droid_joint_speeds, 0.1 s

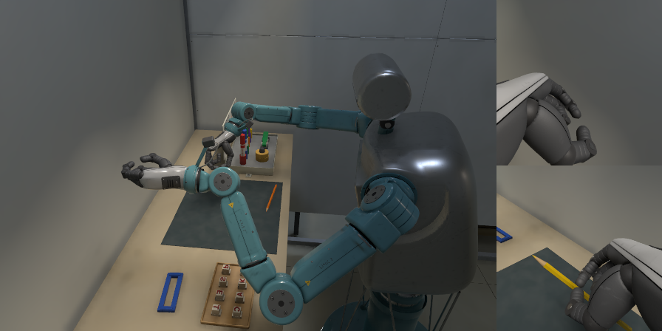R joints 92 29 -65 82 86 -61 27, 631 -39 141, -23 43 -88, 88 48 1, 0, tips 18 37 105, 19 54 107, 6 44 64. L joints 60 34 -15 114 0 -65 128, 695 310 358, 90 -43 7, -43 -90 2, 7, tips 18 -31 106, 18 -63 108, 6 -44 74. Torso joints 158. Base. Camera 213 941 776, 27 -82 -50, -95 -30 -1

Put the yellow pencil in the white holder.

[-0.14, 0.68, 0.29, 0.53, 0.36, 0.08, 0.42, 1.00, 0.000, 0.000, 0.000, 0.000, 0.000, 0.000, 0.000, 0.000, 0.000, 0.00, 0.00, 0.00, 0.00, 0.00, 0.00, 0.00, 0.92, 0.000, 0.000, 0.000, 0.000, 0.000, 0.000, 0.000, 0.000, 0.000, 0.000, 0.000, 0.000, 0.00]
